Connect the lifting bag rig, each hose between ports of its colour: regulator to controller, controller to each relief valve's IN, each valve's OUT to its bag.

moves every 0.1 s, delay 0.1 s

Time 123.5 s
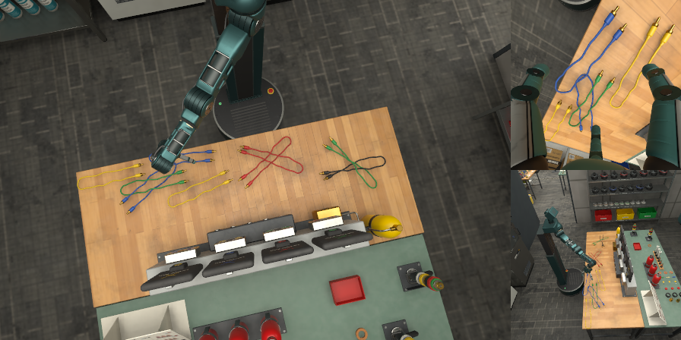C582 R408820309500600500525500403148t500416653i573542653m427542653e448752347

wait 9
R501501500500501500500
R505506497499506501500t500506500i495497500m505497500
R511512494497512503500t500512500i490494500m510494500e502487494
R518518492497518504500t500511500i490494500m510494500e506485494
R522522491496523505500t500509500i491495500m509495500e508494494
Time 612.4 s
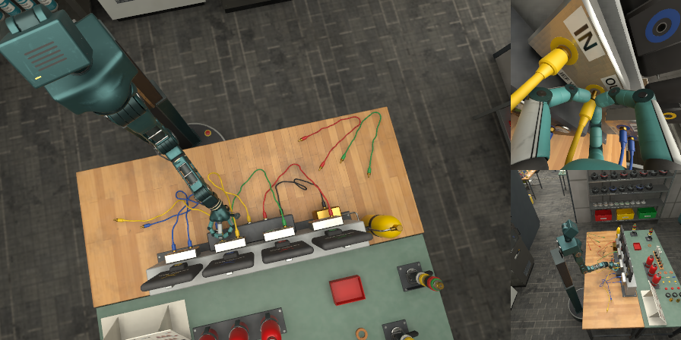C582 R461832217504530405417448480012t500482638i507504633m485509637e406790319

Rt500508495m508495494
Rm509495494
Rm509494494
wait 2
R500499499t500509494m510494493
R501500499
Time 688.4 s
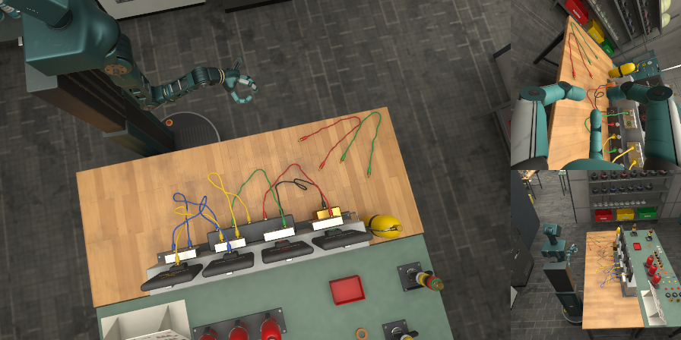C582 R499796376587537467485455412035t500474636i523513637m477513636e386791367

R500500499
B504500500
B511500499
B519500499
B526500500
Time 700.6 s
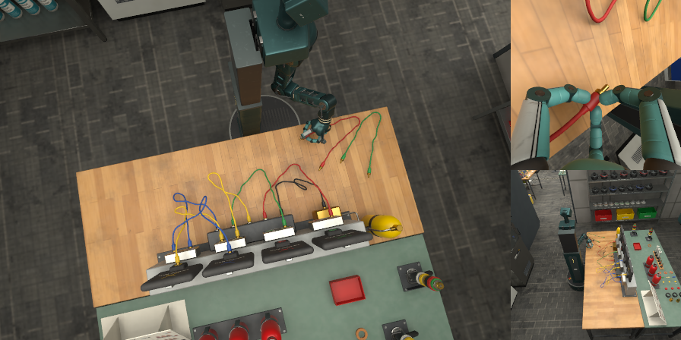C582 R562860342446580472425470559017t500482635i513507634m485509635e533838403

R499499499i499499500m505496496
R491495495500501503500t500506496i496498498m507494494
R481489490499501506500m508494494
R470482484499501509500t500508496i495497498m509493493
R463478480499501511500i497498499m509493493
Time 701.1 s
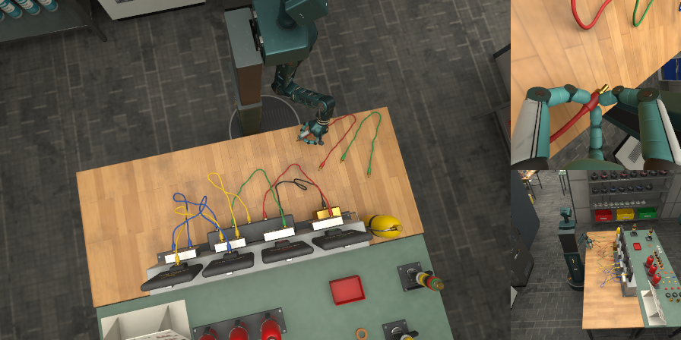C582 R556856339441576472428466560015t500482635i511506633m485509635e533838403

R461475479499501511500i497498500m510492493
R461473479498502510500t500509494i497498499m512491491
R463472477497502509500t500510493i496497498m513490489
R464471475496502509500t500511493m513490488
R467470474495502507500i496498499m513490488
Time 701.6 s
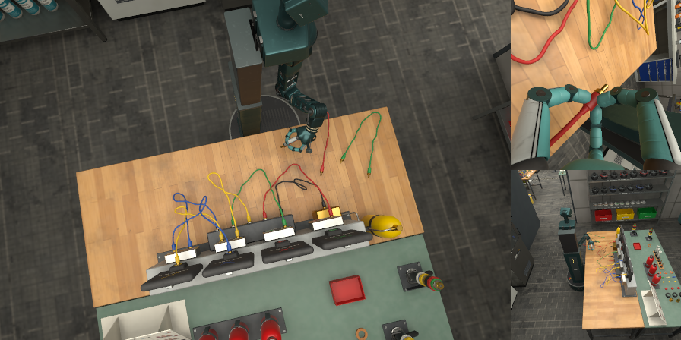C582 R535842327428563472437456564014t500483636i509505632m485509636e538838399

R469469473494503505500t500511492i497498500m513489488
R470468473493503505500i498499501m513489488
R471466474492502505500t500509493i500500502m512490489
R472464474491502504500t500510492i499499501m513489488
R474464475491501504500t500510493i501500503m511489489
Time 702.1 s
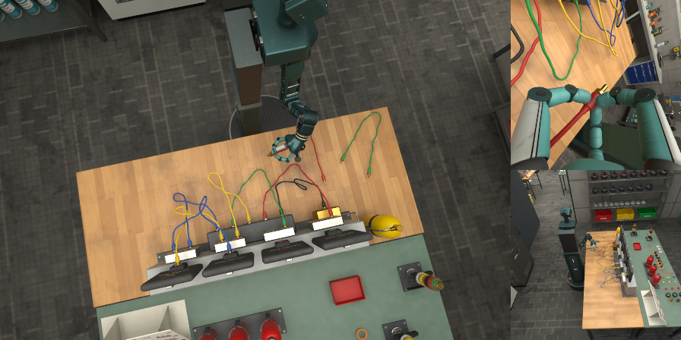C582 R518823312421552468444459572013t500483636i508505632m485509636e541837385

R476463475491499505500t500508494i503502504m510490490
R479462474492497506500t500509493i502501503m511489489
R488463470493492507500t500510492i499499500m512489488
R499467467495487508500t500511492i496498498m513488487
R514479465498482508500t500508494i501500501m510490490
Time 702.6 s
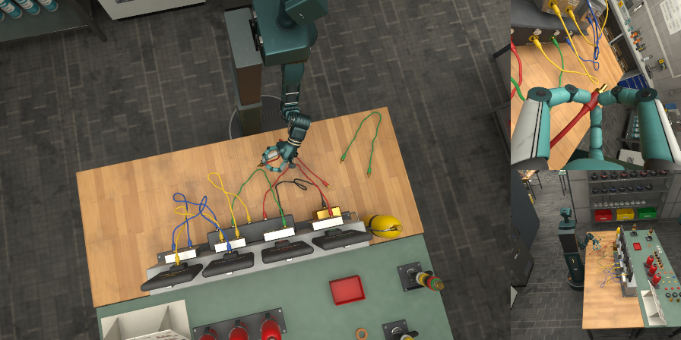C582 R508803296419538456443464573015t500483636i511506634m485509636e541832369

R528493465502478507500m510490490
R536504467505477505500t500509493i499500501m511489489
R538510469506478503500t500510493i498499500m512488488
R539516472506478503500t500511491i496498498m514488486
R539518474506478502500m514488486
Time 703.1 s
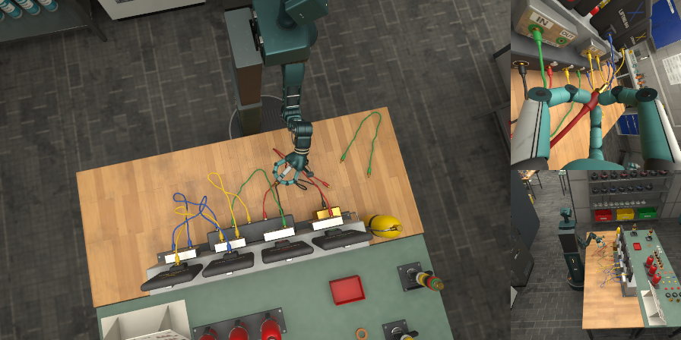C582 R525802277439534429423453544015t500483636i511506635m485509636e542829362

R540520476507478502500t500511492i496498499m513488487
R540521477507478502500m513488487
R539523477506478501500i497498499m513488487
R538524476506478500500m513488487
R535526476505477500500m513488487
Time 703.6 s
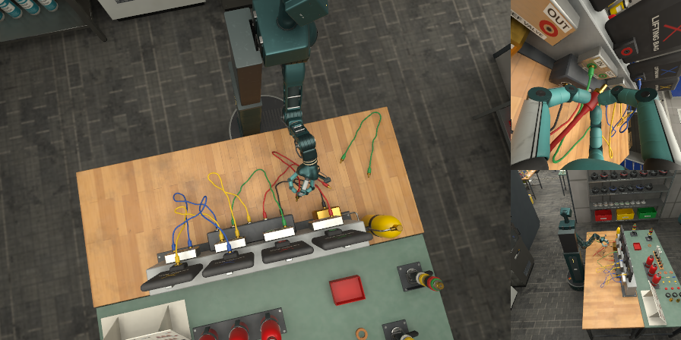C582 R548814264470542414415447504015t500483636i511506635m485509636e543828360

R531529475505476499500m513488487
R527532474505477496500m513487487
R523532475505478494500m513487487
R516527480503482494500m513487487
R509519486502488494500m513487487
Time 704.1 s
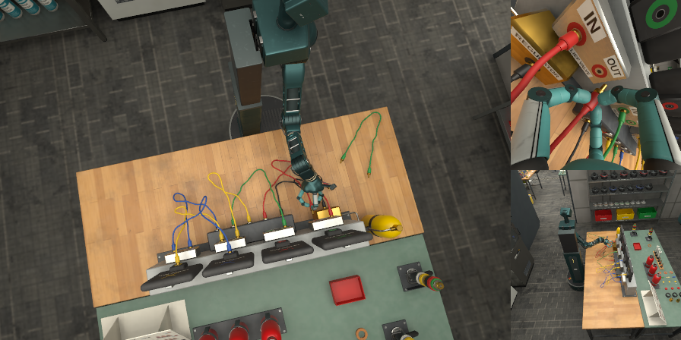C582 R565831250509550414419453464015t500483636i511506635m485509636e541824353

R504510493501494496500i498499499m513487487
Rt500509493i500500501m511489489
R500500501500499500500t500508494i501501501m509490491
Rm510490490
Rm510490490
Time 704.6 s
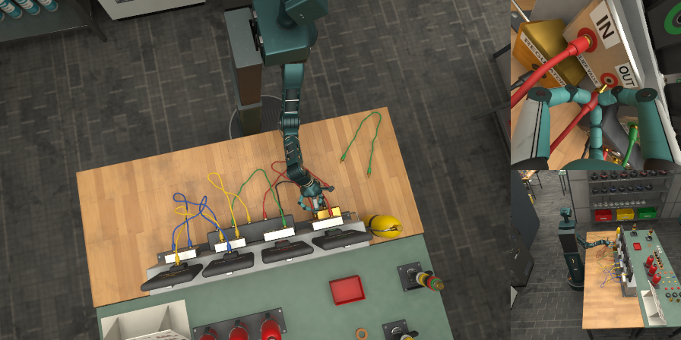C582 R567835248519550415421457457015t500483636i511506635m485509636e539822350

Rm510490490
Rm510490490
R500499497m510490490
R500499493m510490490
R500500492m510490490
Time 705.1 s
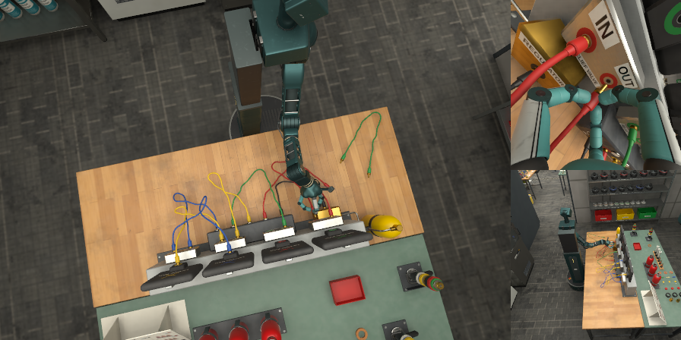C582 R567834247519550415421457457016t500482636i512507635m485509636e539822350

R501500494m510490490
R501499495m510490490
R501500496m510490490
R502499497499502501500m510490490
R503496498498505502500m510490490
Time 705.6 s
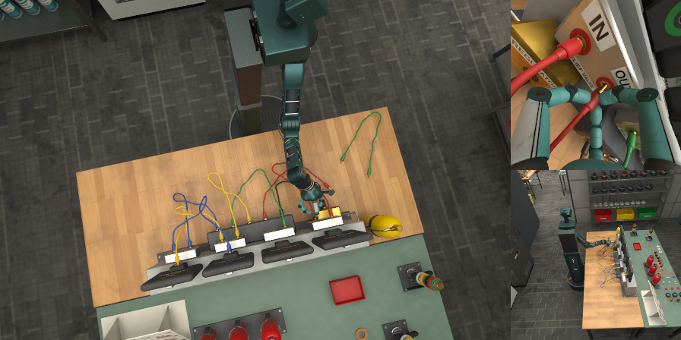C582 R567835243518550415421457457016t500482636i512507635m485509636e539820347

R502494499497505502500i499500500m510490490
R501493498495502500500t500510494i492495492m512490490
R500495498494500499500i491495491m513489489
R500497498493500499500t500511494i492495493m513489489
R500499499495500499500t500511493i498499500m513488488
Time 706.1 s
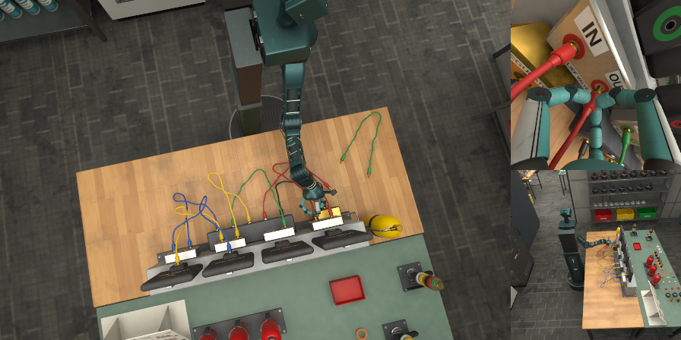C582 R568832243514544411419453465012t500482636i507504630m485509635e541821349

Ri500500503m513488488
R500499499t500512491i501500503m513488487
Rt500511492m512488488
Rm512488488
Rt500515488i495497497m518485482
R500498499t499518486i492495494m520484479
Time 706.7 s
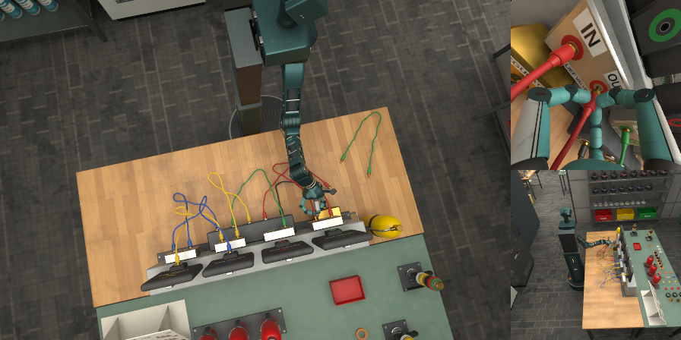C582 R568832243514541410419452466012t500483636i508504633m485509635e541822351

Rm520484479
R500498498i492495495m520484479
R500498496t499516487i493496496m519484481
R501498495i494496496m518485481
R501499494i495497497m518485482
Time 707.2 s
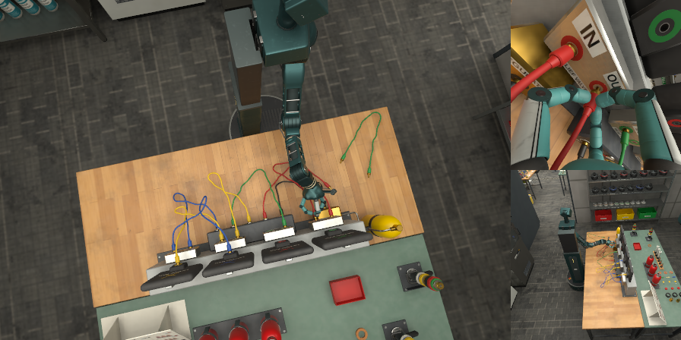C582 R568832243514541410419452466012t500483636i508504633m485509635e541822350

R501499493t499515488m517485483
R501500494i496498498m517485483
Rm517485483
Ri497498499m517485482
Rm517485482
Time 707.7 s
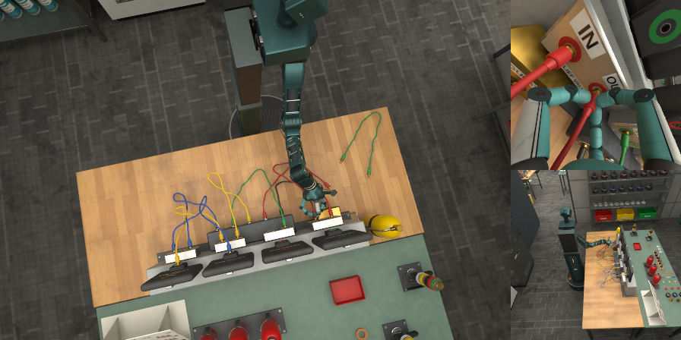C582 R568832241514541410419452466012t500483636i508504633m485509635e541821349

Rm517485482
Ri497498500m517485482
Rm517485482
R500500497t500509494i498499500m511491491
R500500499t500501499i499500500m501499499
R499500500t500499500i501500500m499500500
Rt500498500i502501500m499501500
R499501502t500497500i503502500m498501500
R499501507497498499500t500497500i503502500m498501500
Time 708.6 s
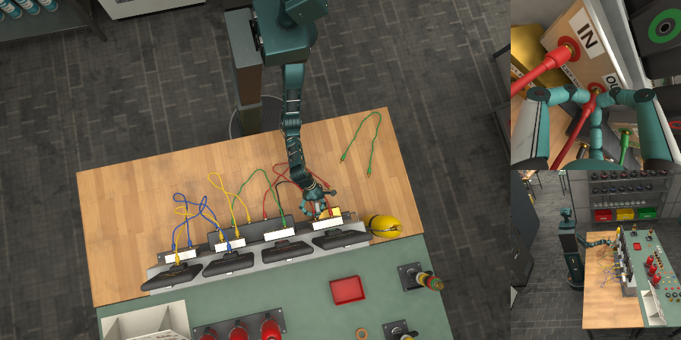C582 R568832241514541410419452466015t500481636i508505633m483510636e541821350

R498502511495497497500t500495500i509505502m494503500
R498502512494496497500i509505502m494503500
R498502509495497498500t500498500i508505503m496502501
R499501505i505503502m500500501
hold
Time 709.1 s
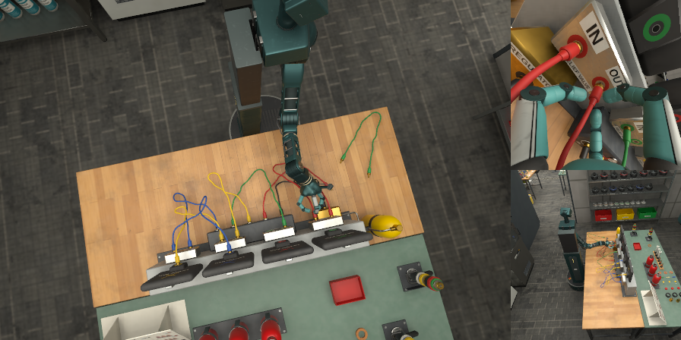C582 R567832246520533408419453466031t500476636i518511635m478513636e539826356

hold
Rt500503500i498499500m502499500
Rt500506500i496498500m504497500
R500500500
Rt500504500i496498500m504497500
Rt500503500i496498500m504497500
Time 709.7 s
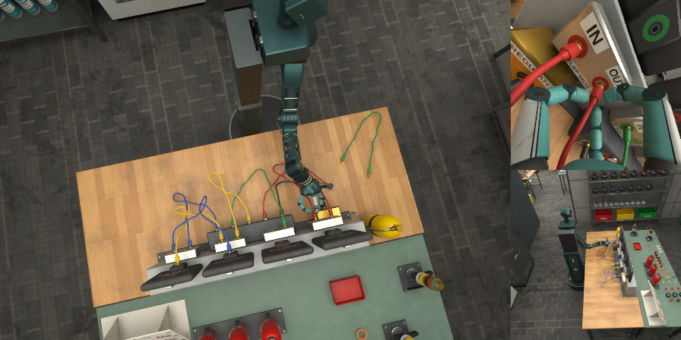C582 R567832246520533408419453466023t500481636i517510636m482511637e539826356

Rt500503500i496498500m504497500
Rt500503500i496498500m504497500
Rt500504500i496498500m505497500
Rt500504500i496498500m505497500
Rt500504500i496498500m505497500
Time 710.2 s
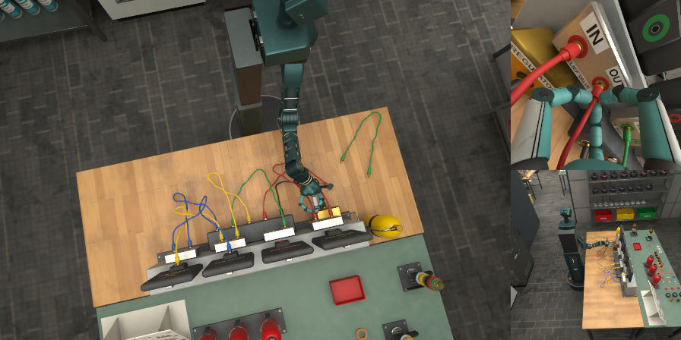C582 R567832246520533408419453466012t500486636i512507636m488507637e539826356

Rt500504500i496498500m505497499
Rt500505500i496498500m506497499
Rt500506499i499500500
Rt500501499m506496499
Rt500506496i494496495m508495494
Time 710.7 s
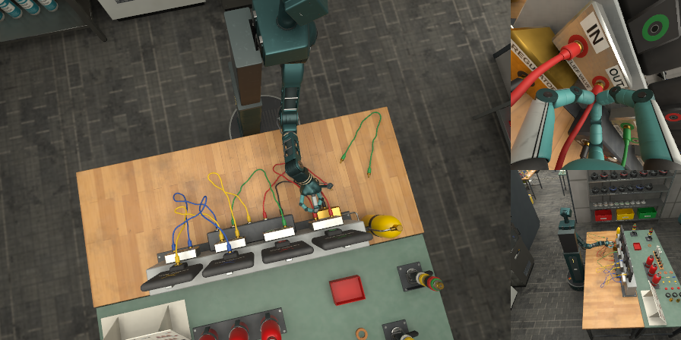C582 R567832247520533408419453466005t500489638i509505637m490506639e538826356

Rt500516487i481489483m521488480
Rt500525477i473484468m529483464
Rt500526473i472484463m531482457
Rt500523478i475485467m529483465
R501501498t500519483i476486472m525485473
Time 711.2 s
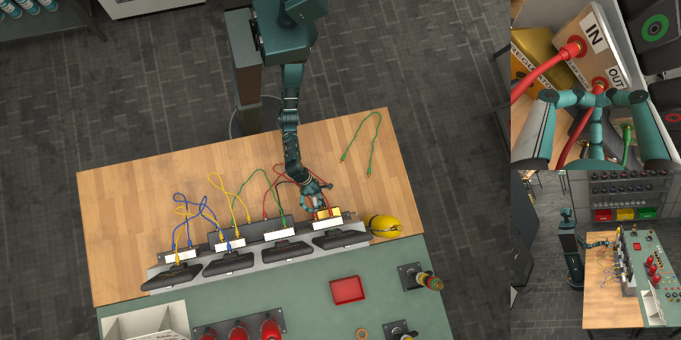C582 R567832246520532407419453466000t500493635i504503635m494504634e539826356

R501501496t500516487i479488478m522487479
R502501492t500517486i479488477m523487477
R503502489t500519483i476486472m525485473
R503503486t500521480i474485468m528484468
R503503484t500523477i472484463m529483464
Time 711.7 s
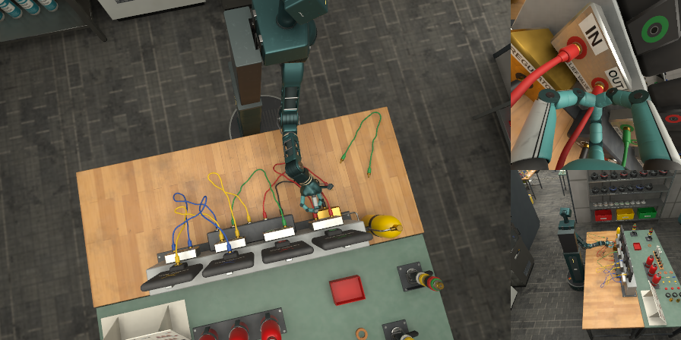C582 R567832246520532407419453466000t500493635i504503635m494504634e539825355

R503503484
Rt500523478i472484464
hold
hold
R501501493
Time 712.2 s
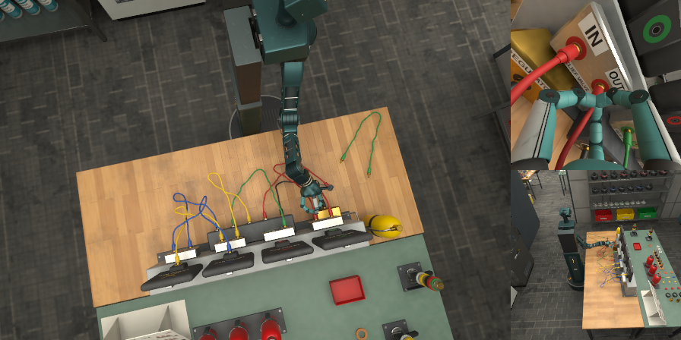C582 R568833245520532407419453466000t500494634i505503634m494504634e539825354

R500500498
R499500500
R499500501500500500500
hold
Rt500523477i472484463
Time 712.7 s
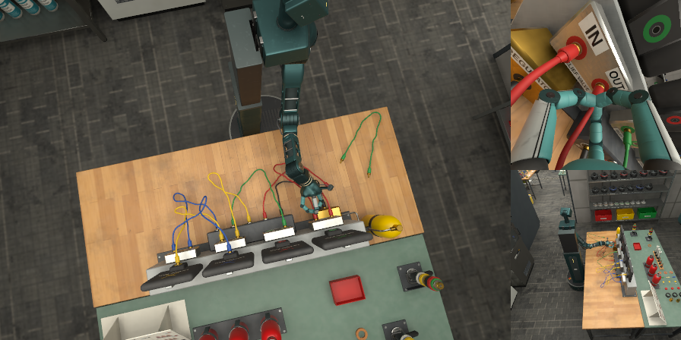C582 R568833245520532407419452466000t500494635i505503635m494504635e539825355

hold
R499499500
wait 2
Rt500520480i475485468m527485468
Rt500506492i489494486m513493486
Rt500488501i509505499m492505499
Rt500481502i518510502m484509502
Rt500480503i520512503m482510503
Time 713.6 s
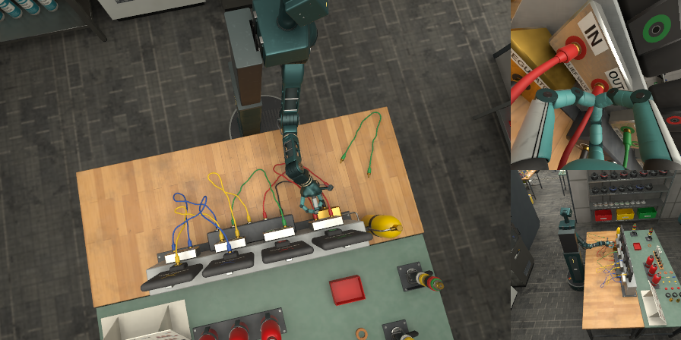C582 R567832244520531407419452466004t500487635i507504633m491505633e539825355

Ri513507503m486508503
Rt500497500i505503501m495503501
R501501500m500500501
Rm502499500
Rt500501500i499500500
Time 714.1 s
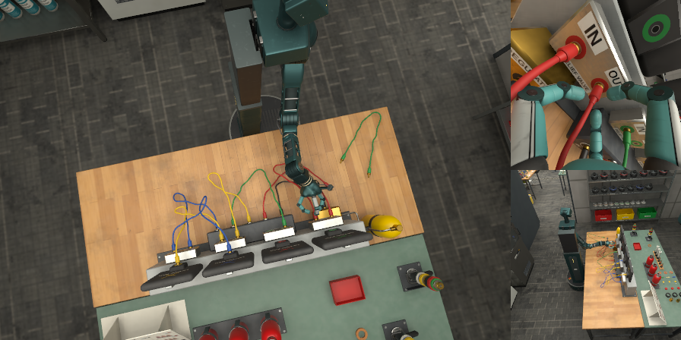C582 R567833245520532407419453466037t500473637i523513637m476514637e539825355

hold
hold
R499497503
R498493509
R497484522
R496474539501499500500
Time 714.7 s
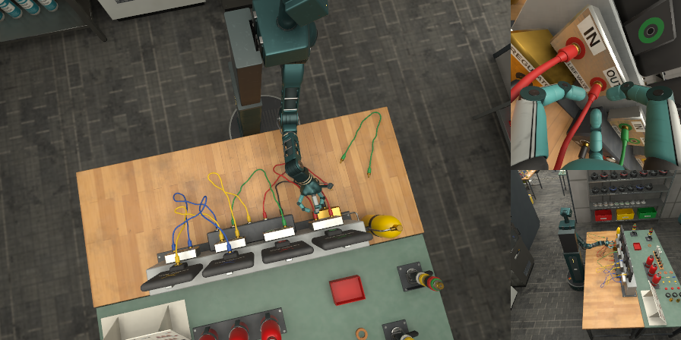C582 R567830248520532407419453466035t500474637i522513636m477513637e538826356

R504473548504496501500
R519483550508492503500
R528496541509490504500
R529506526509491504500
R522508512507494503500
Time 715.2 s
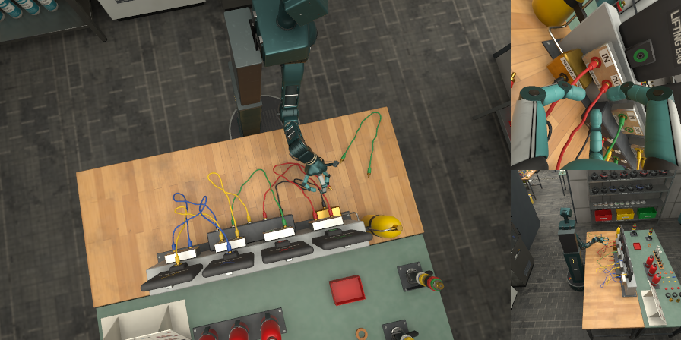C582 R574822271528543414426453452035t500474637i522513636m477513637e540830364

R510504504503497501500
hold
hold
hold
B495500500
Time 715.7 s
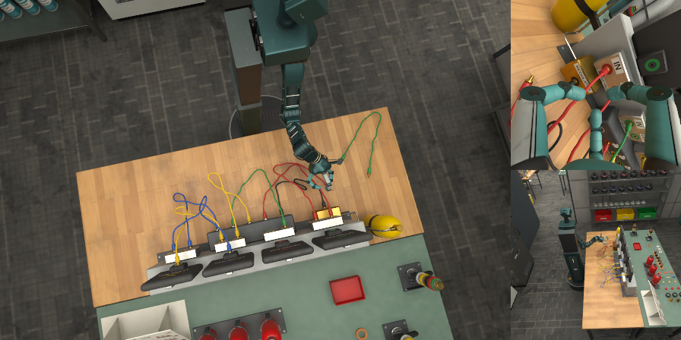C582 R578824273531547417428454447035t500474637i522513636m477513637e541830363

B483500500
B469500500
B460500500
B460500499
B470500499
